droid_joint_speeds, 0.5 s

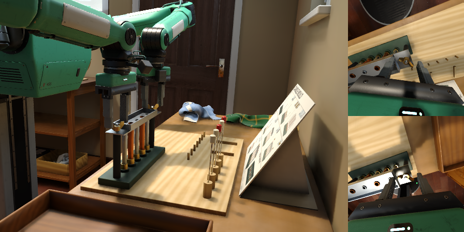R joints 104 53 -107 131 -87 80 -95, 429 -205 189, 0 0 -100, -15 -99 0, 56. L joints 107 28 -108 124 -83 73 63, 428 64 188, 0 0 -100, 48 87 0, 56. Torso joints 644. Base. Camera 778 -922 387, -26 94 -22, 96 28 4

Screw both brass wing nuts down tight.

[-0.02, 0.00, 0.02, 0.01, -0.02, 0.01, -1.13, 0.88, 0.05, -0.01, -0.06, 0.01, 0.02, -0.05, 1.15, 0.88, 0.001, 0.000, 0.000, 0.000]
